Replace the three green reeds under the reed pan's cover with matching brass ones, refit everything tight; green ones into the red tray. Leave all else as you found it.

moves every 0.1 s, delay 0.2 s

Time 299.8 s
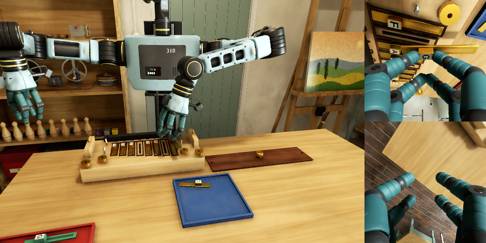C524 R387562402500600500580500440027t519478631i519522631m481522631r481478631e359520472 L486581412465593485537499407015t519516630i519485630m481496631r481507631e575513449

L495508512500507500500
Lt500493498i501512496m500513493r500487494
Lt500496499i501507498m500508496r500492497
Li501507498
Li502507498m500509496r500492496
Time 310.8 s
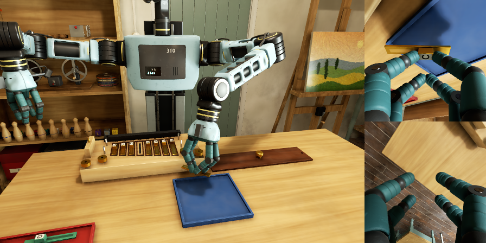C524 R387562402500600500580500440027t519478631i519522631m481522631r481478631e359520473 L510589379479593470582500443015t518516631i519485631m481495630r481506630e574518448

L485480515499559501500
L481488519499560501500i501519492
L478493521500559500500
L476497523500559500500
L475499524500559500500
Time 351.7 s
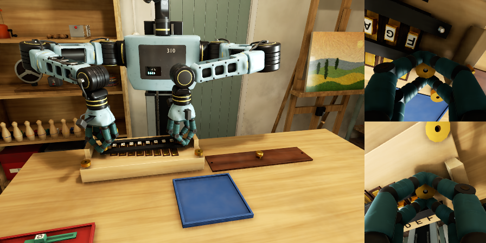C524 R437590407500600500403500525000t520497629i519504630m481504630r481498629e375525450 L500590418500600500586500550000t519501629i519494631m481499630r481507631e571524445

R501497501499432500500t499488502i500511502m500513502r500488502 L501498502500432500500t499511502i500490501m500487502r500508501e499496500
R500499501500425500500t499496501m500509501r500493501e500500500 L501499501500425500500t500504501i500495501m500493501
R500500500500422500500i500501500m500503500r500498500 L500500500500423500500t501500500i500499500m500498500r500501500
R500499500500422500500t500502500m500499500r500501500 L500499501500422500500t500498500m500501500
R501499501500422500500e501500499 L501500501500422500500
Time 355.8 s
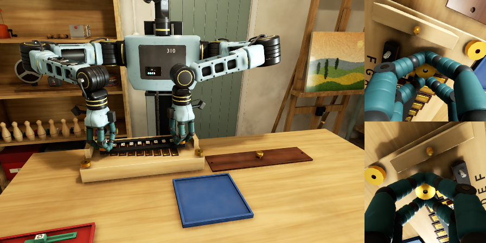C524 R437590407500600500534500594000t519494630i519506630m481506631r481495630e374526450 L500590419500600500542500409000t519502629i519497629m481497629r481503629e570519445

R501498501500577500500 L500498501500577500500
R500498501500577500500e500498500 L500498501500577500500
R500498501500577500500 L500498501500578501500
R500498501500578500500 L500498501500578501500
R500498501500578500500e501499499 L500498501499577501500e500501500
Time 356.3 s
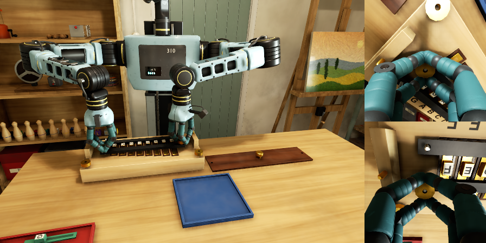C524 R437590407500600500599500513000t519495630i519505630m481504630r481497629e375526450 L500590419500600500438501421000t520502629i519496629m481497629r481503629e570520445

R500498501500578500500 L500498501499577501500
R501498501499577500500 L500498501499577500500
R501498501499577500500e500498500 L500498501500577500500
R501498501499577500500t499515492 L500498501500577500500
R501498501500577499500 L500498501500578501500
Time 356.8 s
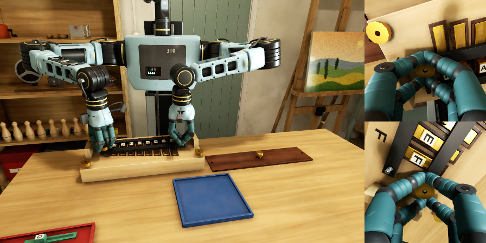C524 R437590407500600500557500418000t519495630i519505630m481504630r481498628e375526450 L500590419500600500402500519000t520502629i519496629m481498629r481503629e571522445

R501498501500577499500e501498499 L500498501500578501500e500501500
R501498501500577500500 L500498501500578500500
R501498501500578500500 L500498501500577500500
R501498501500578500500 L500498501500577500500
R501498501499578500500e500498500 L500498501500577501500
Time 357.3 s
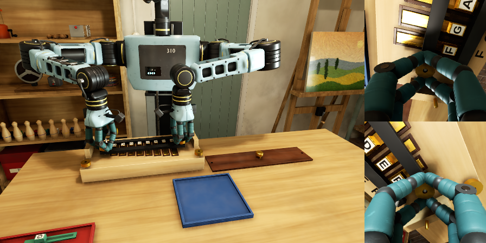C524 R437590407500600500453500411000t519495630i519505630m481504630r481498628e375525450 L500590419500600500472500596000t520502629i519496629m481498629r481503629e571523445

R501498501499577500500 L500498501500577500500
R501498501499577500500 L500498501500578500500e498500499
R501498501500564500500 L500498501500565500500
R501498500500541500500 L500498501500541500500
hold
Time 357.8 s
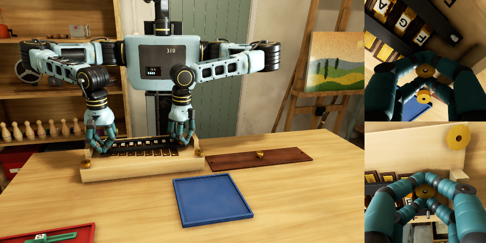C524 R437590407500600500400500501000t519495630i519505630m481505630r481498628e375525450 L500590418500600500572500569000t520502629i519496629m481498629r481504629e571524445

L500498501500506500500
hold
hold
hold
R500497501500498500500t499512493i500481488m500478486r500518489 L500497502500498500500r500480488
R500496501500492500500t499507496i500487492m500485491r500511493 L500496502500492500500t499494496i500513492m500513492r500487492
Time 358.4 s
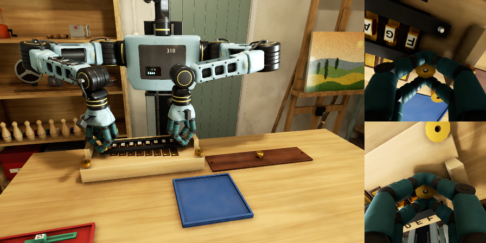C524 R437590407500600500403500526000t519497629i519503629m481505630r481498628e375525450 L500590418500600500587500549000t520502629i519496629m481498629r481504629e571524445

R500496501500473500500t499497500i500501499m500499498r500498500 L500496501500473500500t499504500i500500499m500499499r500500499
R501496501499452500500t499489502i500510502m500509501r500489503e500497500 L500496502499453500500t499511502i500490502m500489502r500510502
R501496501499436500500t499488503i500512503m500512502r500487503e500497500 L500496502499437500500t499512502i500488502m500487502r500512502
R501497501500429500500t500489502i500511502m500512502r500488502e501499499 L501498502500430500500t499510502i500487503m500488502r500512503
R500500501500427500500t500496501m500509501r500493501 L501500501500427500500t500504501m500493501r500509502
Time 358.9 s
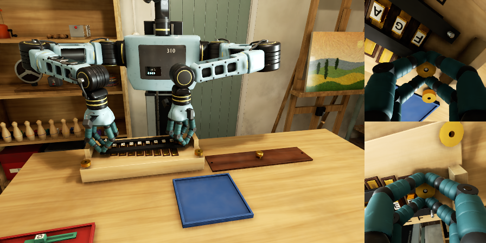C524 R437589407500600500400500494002t519490630i519508630m481508630r481492630e375525450 L500589418500600500567500575001t519510630i519493629m481492630r481508630e571524445

R500500500500427500500t500500499i500502500m500503500r500498500 L501500500500427500500i500498500m500498500r500503500e499497500
R500500500500427500500t500502500i500499500m500499500r500501500e501501499 L500500500500427500500t500499500i500501500m500501500r500499500
R500499501500427500500 L500499501500427500500
R500499501500427501500m500498500 L501499502500427500500r500498500
R500500501500427500500e500499500 L501500502500427500500i500501500
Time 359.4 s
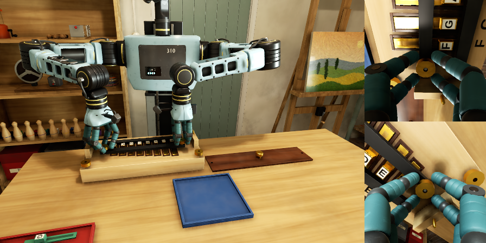C524 R437589407500600500454500411014t518485631i519516631m481516631r481484631e375525450 L500589418500600500471500596015t519515631i519484631m481484631r481516631e571522445

R500500501500427500500 L501500501500427500500
R500499501500427500500 L500500501500427500500e499497500
R501499501500427500500 L500499501500427500500
R501499501500427500500 L500499501500427500500
R501499501500427500500e501499499 L500499501500427500500
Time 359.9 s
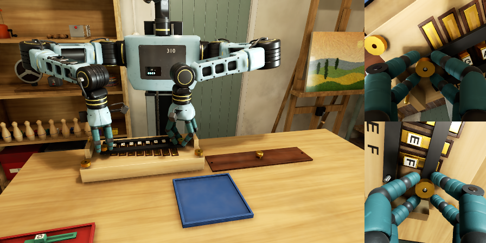C524 R437589407500600500553500415013t518486631i519515631m481515631r481485631e374525450 L500589419500600500403500524013t519515631i519485631m481485631r481515631e571522445

R500499501500427501500 L501499501500427500500
R500499501500427501500 L501499501500427500500
R500500501500427500500 L501500501500427500500
R500500501500427500500e501500499 L500500501500427500500e496495499
R500500501500427500500 L500500501501427500500
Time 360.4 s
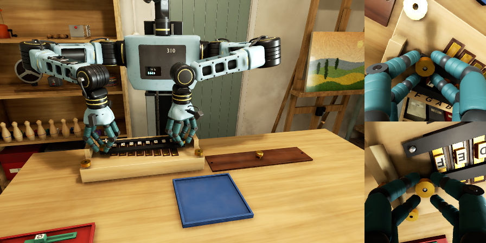C524 R437589407500600500600500502013t518486631i519515631m481515631r481485631e375525450 L500589419500600500430499429013t519515631i519485631m481485631r481515631e571520445

R500499501499427500500 L500499501501427500500
R501499501500427500500 L500499501501427500500
R501500501500427500500e501500499 L500500501500427500500
R500501501500430500500 L500501501500431499500
R500501501499450500500 L501501501500450500500
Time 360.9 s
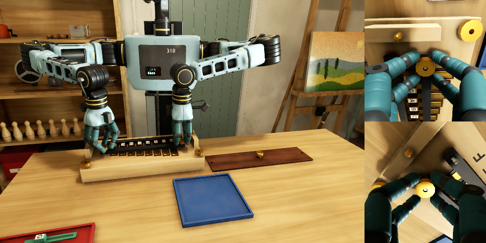C524 R437589407500600500549500587013t518486631i519515631m481515631r481485631e374526450 L500589419500600500526500403013t519515631i519485631m481485631r481515631e570519445

R500500501499472500500 L501501501500472500500
hold
hold
hold
hold
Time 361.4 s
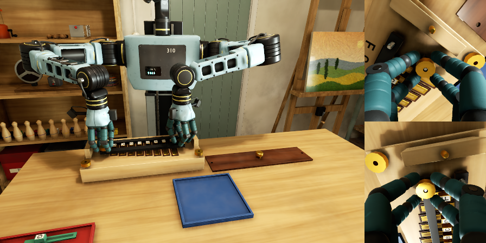C524 R437590407500600500497500600013t518486631i519515631m481515631r481485631e374526450 L500590419500600500572500431013t519515631i519485631m481485631r481515631e570518445

R500500501500502500500t500506500i500494500m500495500r500505500 L500499501500502500500t500494500i500505500m500505500r500495500
R500500501500504500500 L500499501500504500500
R500500501500506500500t500506500i500494500m500495500r500505500 L500499501500505500500t500494500i500505500m500505500r500494500
R501499501500506500500t500506500i500494500m500495500r500505500 L500500501500506500500t500494500i500505500m500505500r500494500
R501499501500506500500i500494500m500495500r500505500 L500500501500506500500t500495500i500505500m500505500r500494500
R501499501500510500500m500494500r500505500 L500500501500510500500t500497500r500497500
